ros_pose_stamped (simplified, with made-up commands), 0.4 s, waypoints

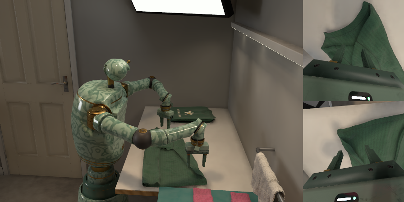R 609 -257 909, -1 0 -100, -98 -20 1, 68. L 398 245 890, -1 0 -100, 80 -60 -1, 49. Base. Camera 575 -1563 1708, -14 93 -33, 99 14 -1
right_pose: {position: {x: 0.6086, y: -0.2566, z: 0.9092}, orientation: {x: 0.775, y: -0.632, z: -0.001, w: 0.003}}
right_gripper: {position: 0.0675}
left_pose: {position: {x: 0.3980, y: 0.2453, z: 0.8901}, orientation: {x: -0.893, y: -0.449, z: 0.003, w: 0.004}}
left_gripper: {position: 0.0494}
base: {forward: 0.0000, left: 0.0000, turn_left: 0.000}

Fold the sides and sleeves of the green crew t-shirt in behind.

right_pose: {position: {x: 0.6136, y: -0.2576, z: 0.9100}, orientation: {x: 0.772, y: -0.635, z: 0.001, w: 0.003}}
left_pose: {position: {x: 0.4000, y: 0.2461, z: 0.8904}, orientation: {x: -0.892, y: -0.452, z: 0.002, w: 0.004}}
base: {forward: 0.0000, left: -0.0001, turn_left: 0.000}
